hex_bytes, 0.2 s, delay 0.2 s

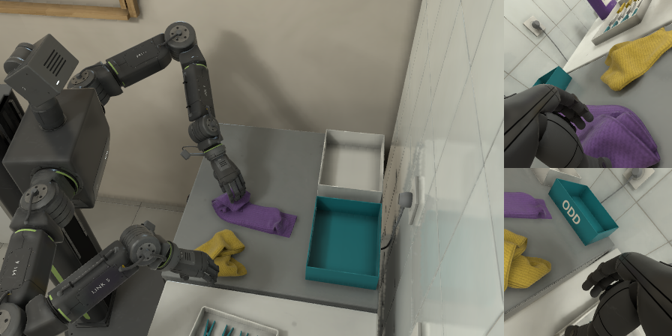R -190 1027 581, 0 100 0, 99 0 14, 44, tips 12 11 104, 18 67 105, 3 68 106, -10 68 102, -23 70 92. L -137 1115 890, 11 98 -18, -52 21 83, 44, tips 13 -11 104, 18 -68 105, 3 -68 105, -11 -69 102, -23 -70 92. Base. Camera 1160, -5 75 66, 100 6 0

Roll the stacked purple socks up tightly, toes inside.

7FA8018038008008007398008008008008008008008008008008008008008008008067F486082C8087ED85A7FD7CB7FE80081A800800801800800841800800844800800800800
